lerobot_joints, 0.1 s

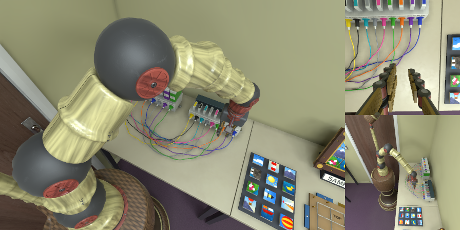R joints 33 12 28 91 4 45 -37, 529 -305 1046, 9 1 -100, 1 -100 0, 24. Torso joints 267. Base. Camera 60 -253 1708, 54 25 -80, 44 -90 2
{"j1.pos": 33.0, "j2.pos": 11.5, "j3.pos": 28.3, "j4.pos": 90.7, "j5.pos": 4.3, "j6.pos": 45.3, "j7.pos": -36.6, "grip.pos": 18, "t1.pos": 267.2, "forward.pos": 0.0, "left.pos": 0.0, "turn_left.pos": 0.0}

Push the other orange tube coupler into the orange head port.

{"done": true}
